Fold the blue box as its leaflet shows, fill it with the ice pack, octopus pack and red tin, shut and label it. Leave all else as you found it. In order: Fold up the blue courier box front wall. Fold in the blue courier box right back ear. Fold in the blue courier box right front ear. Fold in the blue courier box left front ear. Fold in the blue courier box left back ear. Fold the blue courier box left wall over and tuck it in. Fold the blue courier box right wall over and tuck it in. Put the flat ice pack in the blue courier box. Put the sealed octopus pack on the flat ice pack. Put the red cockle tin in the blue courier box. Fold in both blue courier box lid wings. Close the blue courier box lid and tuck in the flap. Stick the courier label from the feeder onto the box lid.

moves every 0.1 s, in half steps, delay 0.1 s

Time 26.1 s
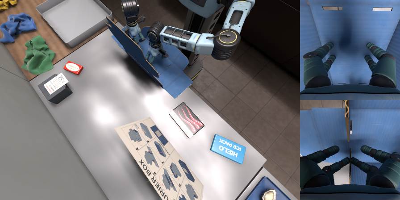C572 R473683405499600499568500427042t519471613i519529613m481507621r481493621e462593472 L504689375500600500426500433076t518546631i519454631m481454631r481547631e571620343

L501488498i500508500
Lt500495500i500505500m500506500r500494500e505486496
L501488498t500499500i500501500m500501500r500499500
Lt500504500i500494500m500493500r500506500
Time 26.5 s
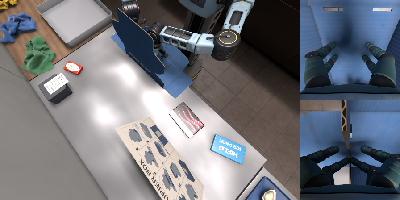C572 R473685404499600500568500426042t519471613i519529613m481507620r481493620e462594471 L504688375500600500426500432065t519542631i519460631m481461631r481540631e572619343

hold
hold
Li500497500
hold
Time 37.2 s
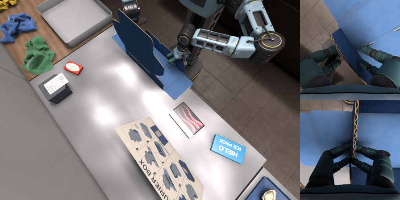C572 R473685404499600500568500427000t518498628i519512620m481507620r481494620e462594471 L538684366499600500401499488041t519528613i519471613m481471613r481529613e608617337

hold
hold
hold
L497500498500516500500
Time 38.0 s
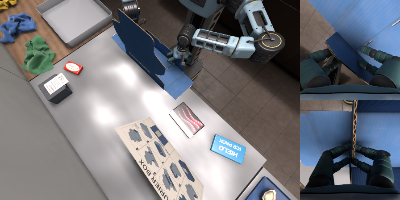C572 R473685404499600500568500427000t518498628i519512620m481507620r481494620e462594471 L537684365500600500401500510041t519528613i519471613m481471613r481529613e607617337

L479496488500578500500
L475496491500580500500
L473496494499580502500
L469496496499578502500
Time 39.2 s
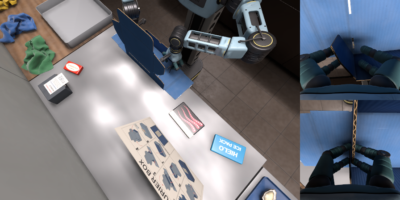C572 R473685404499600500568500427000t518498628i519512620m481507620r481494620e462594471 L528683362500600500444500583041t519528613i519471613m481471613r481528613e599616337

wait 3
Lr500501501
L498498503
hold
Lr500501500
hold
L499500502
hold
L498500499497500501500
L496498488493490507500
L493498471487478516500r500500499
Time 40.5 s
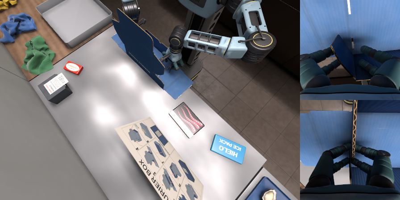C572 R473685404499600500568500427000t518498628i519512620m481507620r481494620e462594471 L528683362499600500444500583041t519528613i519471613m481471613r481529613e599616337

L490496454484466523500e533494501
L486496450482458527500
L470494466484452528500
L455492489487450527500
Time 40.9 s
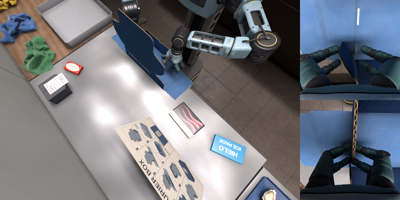C572 R473685404499600500568500427000t518498628i519512620m481507620r481494620e462594471 L526682355489599491430499571041t519528613i519471613m481471613r481528613e603616337

L442490512492448526500
L435492526498448521500
L432498541507458507500
L430502554514470493500m500501499
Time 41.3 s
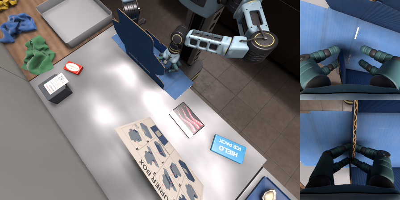C572 R473685404499600500568500427000t518498628i519512620m481507620r481494620e462594471 L517681356480596482413491549041t519528613i519471613m481471613r481528612e595616337

L440508568522488478500
L455510578527502470500
L475510577529514467500
R499510502 L491510571531522468500
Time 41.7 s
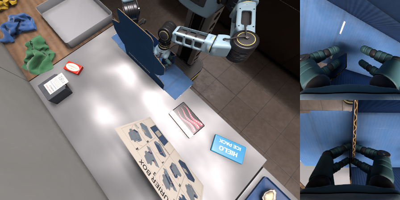C572 R473685404499600500568500427000t518498628i519512620m481507620r481494620e462594471 L508682366492599492409496541041t519528613i519471613m481471613r481528612e580617340

L505510561529526471500
L512508554527528475500
L518506546524528478500
L518504538522526481500
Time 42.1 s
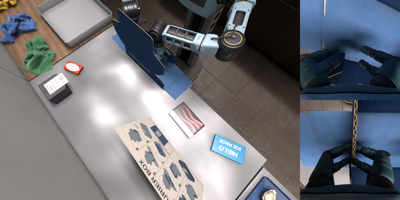C572 R473685404499600500568500427000t518498628i519512620m481507620r481494620e462594471 L509684376508599508416503554041t519528613i519471613m481471613r481528612e573620342

L512502525
L507502514509510494500
hold
hold
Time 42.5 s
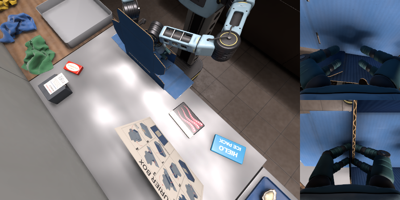C572 R473685404499600500568500427000t518498628i519512620m481507620r481494620e462594471 L511684380516598515421504562041t519528613i519471613m481472613r481528612e572621343

hold
hold
L499498487492488504500e508486496
L493496474486476510500
L487494458479462517500
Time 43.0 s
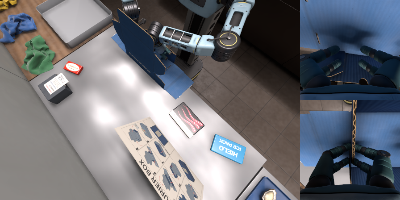C572 R473685404499600500568500427000t518498628i519512620m481507620r481494620e462594471 L511684379515598514420504560041t519528613i519471613m481472612r481528612e573620342

L485492447475454519500m500499501
L492490440476446522500
L504490433474442524500
L518488426477440523500
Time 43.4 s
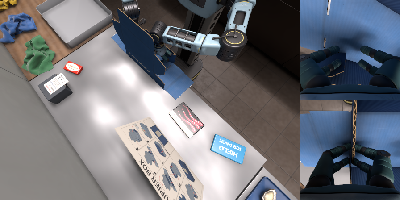C572 R473685404499600500568500427000t518498628i519512620m481507620r481494620e462594471 L509683371502600503407501538041t519528613i519471613m481471613r481528612e579617340

L530488423482436524500
L541488429488432518500
L551492435497428512500
L557496444503426507500
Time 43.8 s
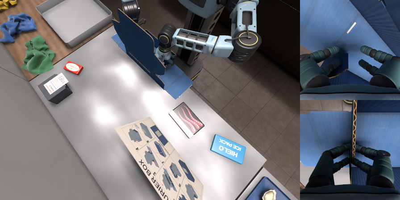C572 R473685404499600500568500427000t518498628i519512620m481507620r481494620e462594471 L513681359491599493400491503041t519528613i519471613m481471613r481528612e591616337

L560496446508424503500
R496512502495500504500 L561498442516426506500
R498512503492500509500 L561500430521428512500
R498510503488500514500 L566502419527430518500
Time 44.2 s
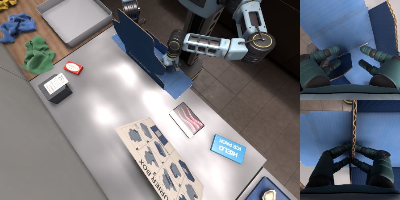C572 R473685404498600498568500427000t518498628i519512620m481507620r481494620e462593472 L523681349490599494408489463041t519528613i519471613m481471613r481528612e604618337

R499510502487500516500 L568502413530434523500
R498510503484500516500 L542504405528440526500e589506518
R499508502484500516500e501490506 L506506401523448527500
R499508502 L460510398515458527500
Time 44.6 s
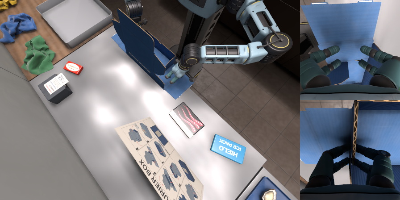C572 R473686404489599491568500427000t518498628i519512620m481507621r481493620e463590473 L531681335478597505429487431041t519528613i519471613m481471613r481528612e619619339

L429512412511466527500
L414510464512474529500
L415506523513478531500
L426502561519478529500
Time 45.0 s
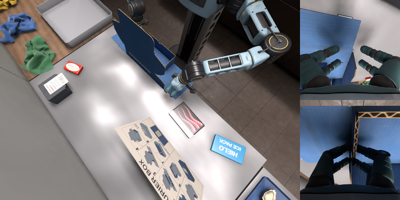C572 R473686404486598488568500427000t518498628i519513620m481507621r481493620e463590473 L521683324463593507445484418041t519528613i519471613m481471613r481528612e614621338

L437500573522476524500
L457494560526468515500
L479488546529462503500
L492484533531456497500e494492498
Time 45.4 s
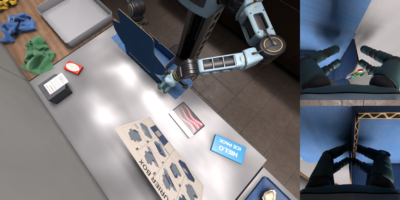C572 R473686404486598487568500427000t518498628i519513620m481507621r481493620e463590473 L511683333451586511460489409041t519528613i519471613m481471613r481528612e613623338

L499484526532454492500
L499484523533452491500
L499484523532452488500
L499486523526450486500
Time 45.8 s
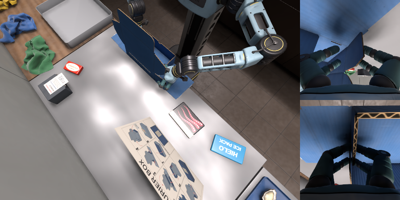C572 R473686404486598487568500427000t518498628i519513620m481507621r481493620e463590473 L511681337451586514485507401041t519529613i519471613m481471613r481528612e613621338

L499488523523450484500
L501488524519448482500
L499488526518448481500
L498492532515446481500t500499499
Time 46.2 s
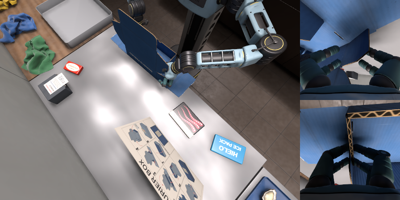C572 R473686404486598487568500427000t518498628i519513620m481507621r481493620e463590473 L511679340455589512513520403042t519529613i519471613m481471613r481528612e611620338

L491496542513446484500
L483506561511444488500
L475512577506448492500e450494495
L470518595495462489500e426492496
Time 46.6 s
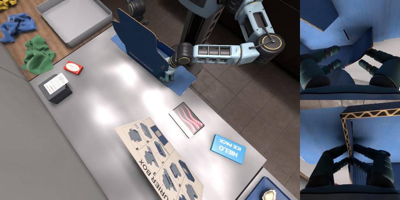C572 R473686404486598487568501427000t518498628i519513620m481507621r481493621e463590473 L510679347460592506543524413041t519528613i519471613m481471613r481528612e606619337

L464518601484478484500e399486500
L446518589476484482500e369484509
L422516570473484482500
L410514541473478487500
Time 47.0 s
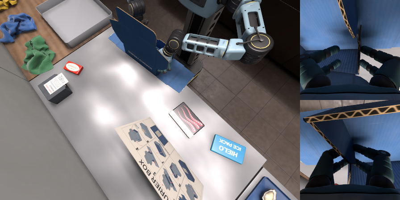C572 R473686404485598488568501427000t519497628i519512620m481507621r481493621e463590473 L504681360468594493557513419041t519528612i519471613m481471613r481530614e589617338

L412512516477476492500r500499499
Rr500511495 L437506504483482496500t500501501
Rr501513494 L464504503491490499500
Rr501515493 Lr500497498
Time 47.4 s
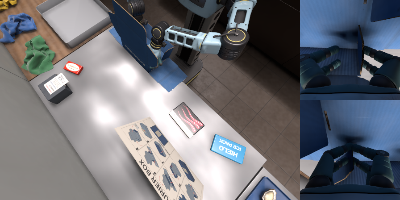C572 R472686405485598488567501425000t519501627i519510620m481507622r481488622e463590474 L493682362474594478567501426041t519529613i519471613m481471613r481531615e574616342

Rm499492495r501515493
Rm499492495r501516493 Lr500496496
Rm499492495r501516493 Lt500499499m500500499r500495496
Rt500493504i500495502
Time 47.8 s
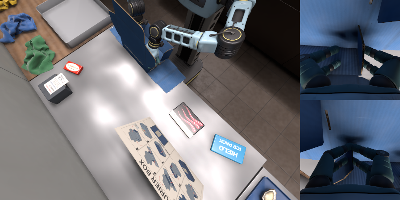C572 R472686405485598488566501425000t519501627i519510620m481507622r481488622e463590474 L492682362474594476568500427042t519529614i519471613m481471613r481531615e573616342

Rt500484504i500510504 Lr500494495
Rt500482505i500513505
Rt500474506i500513504 Lr500494495
Rt500474504i500513503 Lr500493495
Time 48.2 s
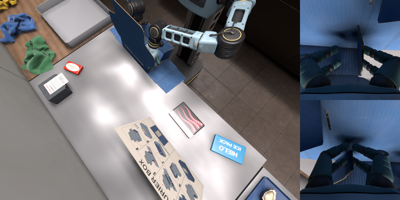C572 R472686405485598488566501425016t519485631i519518624m481507622r481488622e463590474 L492683362474594476568500427041t519529613i519471613m481472613r481531614e573616342

Rt500473502i500514503 Lr500493494
Rt500473499i500513502
Rt500474497i500510502 Lm500499501r500493494
Rt500479496i500507502 Lr500493494
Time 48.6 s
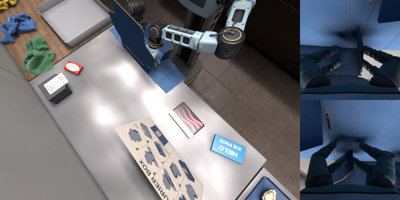C572 R472686405485598488566501425063t519452635i519532627m481507622r481488622e463590474 L492683362474594476568500427041t519528613i519471613m481472612r481530614e573616342

Rt500483496i500506502
Lr500492493
hold
hold
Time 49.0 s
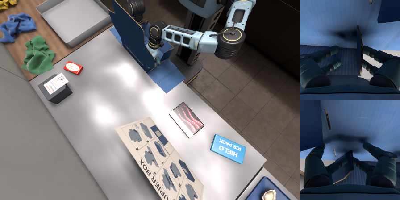C572 R472686405485598488566501425090t519432630i519538629m481507622r481488622e463590474 L492683362474594477568501427041t519528613i519471613m481472613r481530614e573616342

R505504496 L502502504502502497500t500497497i500503497m500503497r500498498
L508500498504502493500r500499499
R505500496 L512498496506502492500r500499500
R505498496 L516498494506500492500t500501501i500503498m500503498r500500501
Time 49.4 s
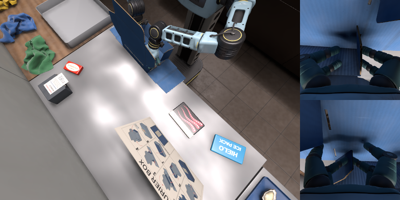C572 R472686405485598488566501425091t519431630i519539629m481507622r481488622e463590474 L493683362476595478568500426036t519526610i519474610m481474610r481530614e574616342

R505496496 L517498492504500493500i500504499m500504499
R504494498 L517498492506500494500i500504499m500504499
L514498493i500504499m500504499
Ri500505502 L514498493505502496500i500505500m500505500r500499500
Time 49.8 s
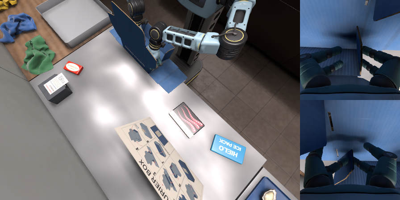C572 R472685405486598488567500426091t519431630i519539629m481508622r481491621e463590474 L495682361479596481568500426033t519527612i519478609m481478609r481531615e576616341

L513498494503500495500i500505500m500505500
Ri500505502 L513498494503500495500i500505500m500505500
Ri500506501r500512494 L513498494503500495500i500505500m500505500
R501502498i500506500 L513498494503500495500i500505500m500505500
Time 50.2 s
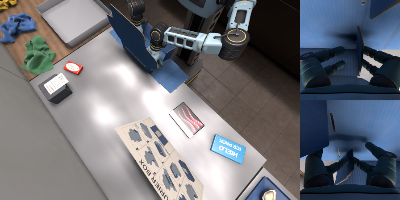C572 R472685404486598487568500426097t519431630i519545631m481508622r481492621e463590474 L497682360481597483567500426028t519528612i519483609m481483609r481530615e577616341

Ri500506500 L512498493503500495500i500505500m500505500
L512498493503500495500i500505500m500505500
L512498493505500496500i500505500m500505500
L511498495i500505500m500505500
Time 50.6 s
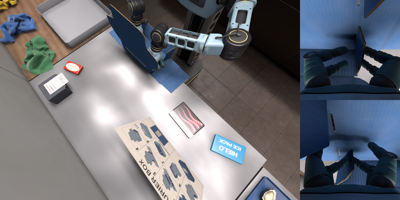C572 R472685404486598487568500426103t519431630i519550631m481508622r481492621e463590474 L499682359483597485567500426023t519528612i519489609m481489609r481530615e579616340

Li500505500m500505500
L506498499501500498500i500505500m500505500
R500502500501498498500 L505498496t500497499i500502498m500502498r500496499
R500500500503500495500 L504498491t500491496i500508493m500508493r500486494
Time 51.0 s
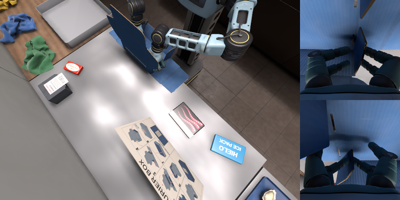C572 R473685404486598487568500426103t519431630i519550631m481508622r481492621e463590474 L500682358484598486567500426017t519527612i519494609m481494609r481530615e579616340

R500500500507500493500 L508500481t500486493i500512488m500512488r500478489
R500500500509500489500 L512500475t500487492i500513487m500513487r500479488
R500500500513500487500 L518500469t500488491i500512492m500512492r500485487
R501498498514500486500 L524498468t500491494i500512497m500514494
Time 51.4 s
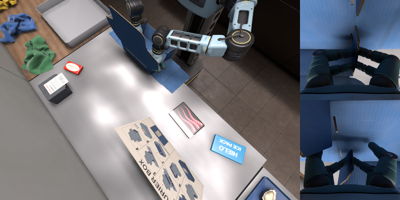C572 R473684404491599492568500426103t519431630i519550631m481508622r481493621e462591474 L501682355484598486567500426000t519517607i519503600m481501602r481514608e582616339

R500500500513500487500 L530498470
R502500501511500488500 L533498472m500513493
R502500501509500489500 L532500478t500490493i500510494r500487489
L526500483
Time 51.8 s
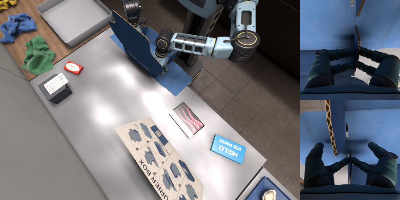C572 R473684404498600498567500426103t519431630i519550631m481508621r481494621e462594473 L505682350484598486567500426000t519518608i519505603m481504604r481517608e587616338

Li500509492m500511491r500486488
R500500500502500497500 L511500495
hold
hold
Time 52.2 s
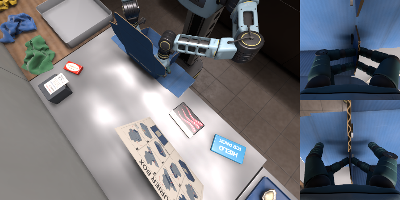C572 R473684404500600500568500426103t519431630i519550631m481508621r481494621e462594472 L507682349485598486567500426000t519518608i519505603m481504604r481517608e589616338

hold
hold
L509496508t500494497i500505497m500506496r500493495
L514488514t500499500i500499500m500501500r500501500
R502502501 L517464518t500502500i500498500m500498500r500502500e513480499
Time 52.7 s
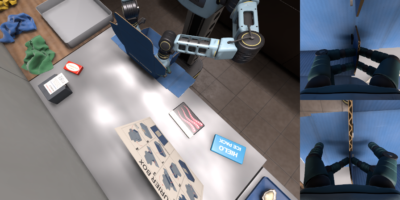C572 R473684404500600500568500426103t519431630i519550631m481508621r481494621e462594472 L508682349485598486567500426000t519518608i519505603m481504604r481518609e590616337

R501504503 L514440519500502500500t500504499i500496500m500496500r500504499
R501508503500498500500 L514428529498512499500t500508502i500484501m500483501r500507501
R499510502500496500500 L514432543498526496500t500520512i500468507m500466506r500518510
R499510502 L516456559498546496500t500520513i500473508m500470506r500511507
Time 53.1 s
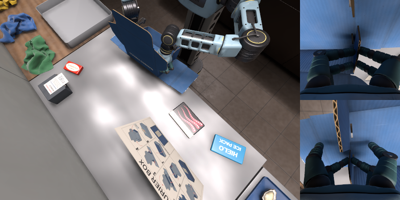C572 R473684404500600500568500427103t519431630i519550631m481508621r481494621e461595472 L510673352484598486565500424012t519525610i519497604m481496606r481523609e592612337

R499510502500496500500 L515480570497562493500t500512508i500480507m500480506r500503502
R499510502 L517496576496572492500t500496498m500493503
R499510502 L515500578496576492500t500488493
R497508501500498500500 L515500578496578492500t500490493
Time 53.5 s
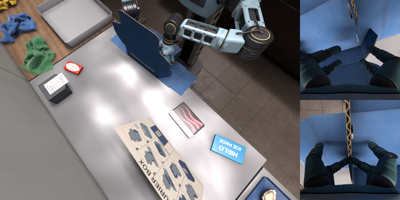C572 R473685404500600500570500428103t519431630i519550631m481508621r481494620e461595472 L513669363483598489537496407047t519537619i519473612m481472612r481530614e591611338

L517500576496578492500e483494503
L517500576496578492500e481490504
L516498573496578492500
L515498575496578492500
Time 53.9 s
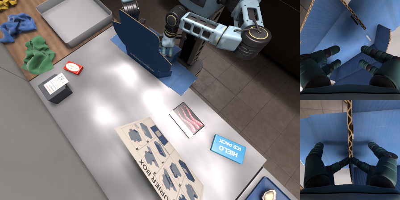C572 R473685404500600499570500429103t519431630i519550631m481508621r481494620e461595472 L516669375483598493495492400041t519529613i519472613m481472613r481529613e588610338

R499506502 L515498575496576492500
L517496576496576492500
L517496576496576492500
L513502578497568493500
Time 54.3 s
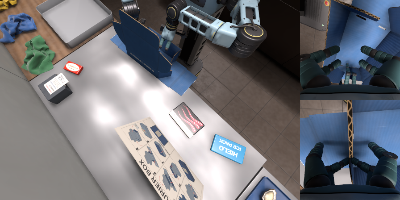C572 R473685404500600499570500429103t519431630i519550631m481508621r481494620e461595472 L518669387486599497454491412041t519529613i519472613m481472613r481529613e583609340

L506514581499556494500
L492534581501536496500
L479554570e424518531
L469570535e449526519
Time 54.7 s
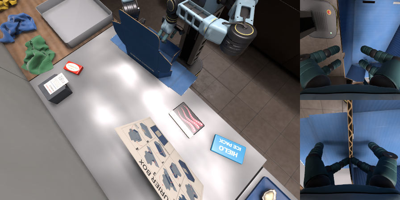C572 R473685404500600499570500429103t519431630i519550631m481508621r481494620e461595472 L519672399488599500430492429041t519529613i519472613m481472613r481529613e573610343

L464570493503502499500
L460542463508500496500
L456506451513500492500
L455484453513500494500
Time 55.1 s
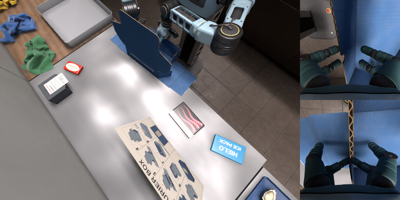C572 R473685404500600499570500429103t519431630i519550631m481508621r481494620e461595472 L513681399491600502429495430041t519529613i519472613m481472613r481529613e570614344

L457480457
L470486470
hold
hold
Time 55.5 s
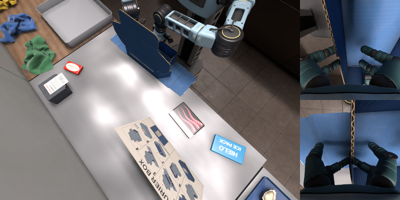C572 R473685404500600499570499429103t519431630i519550631m481508621r481494620e461595472 L507679393493599507428500430042t519529613i519471613m481471613r481529613e571615343

L498498499
hold
hold
Rt500506501i500486501 Li500501499
Rt500509502i500485501
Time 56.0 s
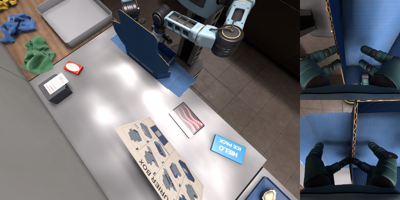C572 R473685404500600499570499429103t519431630i519550631m481508621r481494620e461595472 L506679393492599507429499430042t519529613i519471613m481471613r481529613e571614343

Rt500524506i500485501
Rt500527505i500485500
Rt500527503i500485499
Rt500527499i500485498
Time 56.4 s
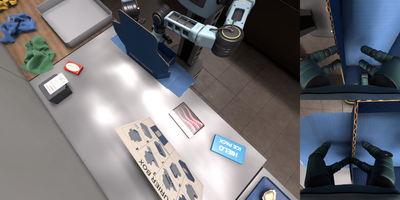C572 R473685404500600499570499429060t519456636i519533632m481508621r481494620e461595472 L506679393492599507429499430042t519529613i519471613m481471613r481529613e571614343

Rt500527496i500486497
Rt500526494i500486496 Li500501499
Rt500525492i500486496
Rt500524489i500487495
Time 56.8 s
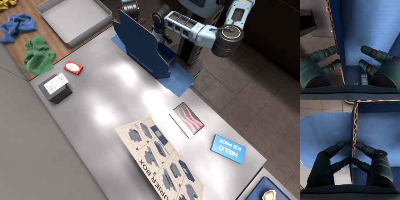C572 R473685404500600499570499429012t519488632i519516629m481508621r481494620e461595472 L506679393492599507429499430042t519529613i519471613m481471613r481529613e571614343

Rt500519489i500487494 Li500502499m500500499
Rt500517489i500487494
Rt500520485
Rt500520484
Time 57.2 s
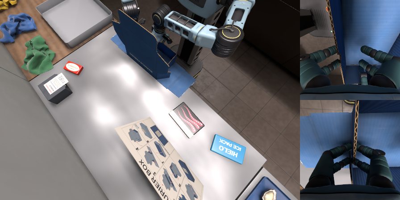C572 R473686404500600499570499429000t519500627i519513628m481508621r481494620e461595472 L506679393492599507429499430041t519529613i519471613m481471613r481529613e571614343

hold
Rt500518486i500484493
L504486501i500501499
L510460499
